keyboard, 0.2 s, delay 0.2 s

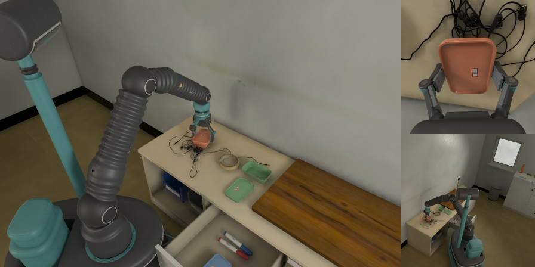R -24 851 1070, 0 100 0, -91 0 42, 79. Camera 1282, -3 61 79, 100 4 0

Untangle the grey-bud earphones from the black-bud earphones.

> r8 z17
